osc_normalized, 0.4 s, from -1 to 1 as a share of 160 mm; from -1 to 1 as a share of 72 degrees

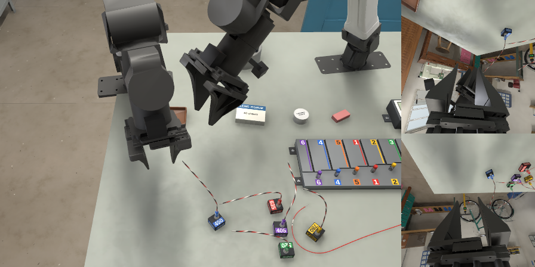R 420 -245 156, 46 6 -88, -14 99 0, 42. L 340 -150 175, 33 -63 -70, 89 46 1, 42. Camera 786 -217 692, -61 8 -79, 13 99 -1

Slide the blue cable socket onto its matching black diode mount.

done
